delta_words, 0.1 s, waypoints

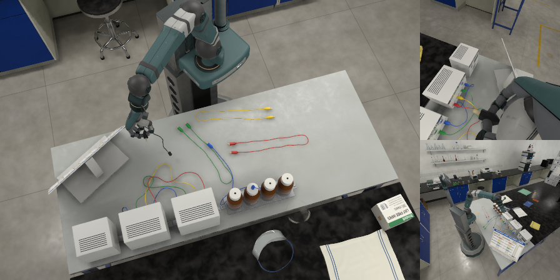R -277 1480 684, 47 84 -27, -88 45 -13, 2, tips 19 34 106, 19 56 107, 6 46 62. Base. Camera 1943, -3 91 41, 100 3 0

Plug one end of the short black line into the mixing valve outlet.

R left 42 down 60 near 74 tipnear 2 tipleft 1 close 1t502520488i504482487m500500499 B500500500
